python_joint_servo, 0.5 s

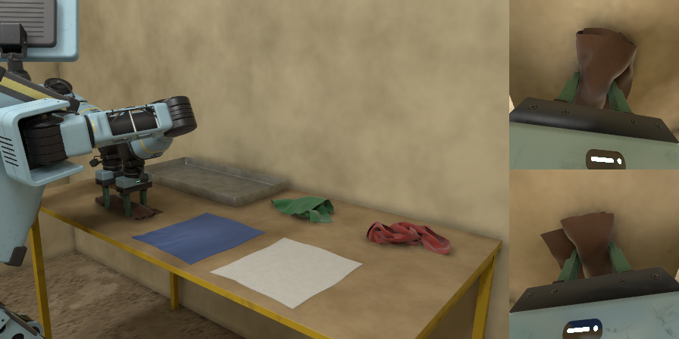R joints 125 20 -119 109 89 -63 -2, 425 -66 817, 0 0 -100, -100 0 0, 50. L joints 126 17 -120 108 91 -61 -1, 424 53 819, 0 -1 -100, 100 1 0, 50. Torso joints 405. Base. Camera -471 -1357 1366, 73 63 -26, 65 -76 1
right.servo_j([2.174, 0.341, -2.071, 1.902, 1.547, -1.101, -0.040])
right.gripper.move(0.050)
left.servo_j([2.206, 0.291, -2.099, 1.885, 1.583, -1.061, -0.016])
left.gripper.move(0.050)
torso.move(0.405)
base.move(0.000, 0.000, 0.000)

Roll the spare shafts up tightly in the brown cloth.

right.servo_j([2.174, 0.342, -2.069, 1.903, 1.547, -1.100, -0.041])
right.gripper.move(0.045)
left.servo_j([2.207, 0.292, -2.098, 1.886, 1.584, -1.062, -0.025])
left.gripper.move(0.045)
